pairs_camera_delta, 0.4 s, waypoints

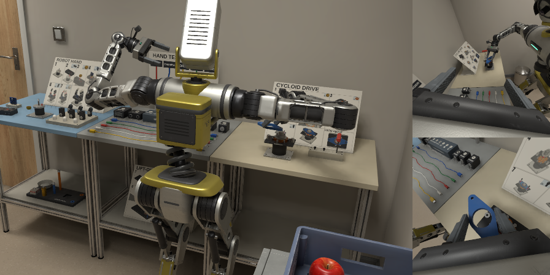R 282 -61 1791, -38 45 81, 86 -15 49, 58. L -197 -367 1830, 94 34 -4, -29 69 -66, 110. Base. Camera 704, 3 -94 -35

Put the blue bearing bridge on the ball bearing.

R: position x=+40 y=+8 z=-8 rotation rx=+0.8 ry=-16.3 rz=-5.8 grip=-10 | L: position x=-1 y=+0 z=-1 rotation rx=+0.0 ry=+0.0 rz=+0.1 | base forward=+0 left=+0 turn_left=+0.0
